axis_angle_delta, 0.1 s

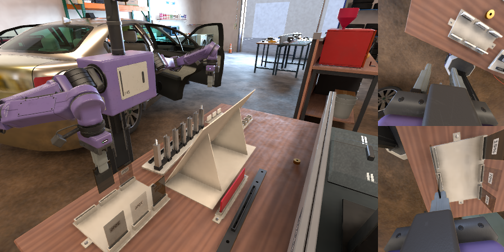R 356 -423 143, 0 0 -100, 100 -9 0, 3. L 330 470 182, 0 0 -100, 17 -99 0, 46. Base. Camera 837 -738 537, -43 78 -45, 88 48 -1

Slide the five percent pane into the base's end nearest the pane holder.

right position: 2.3 1.6 3.9; rotation: -0.75 -0.09 0.66 1.1; gripper: 0.0
left position: 0.0 0.0 0.0
base: 0.0 0.0 0.0
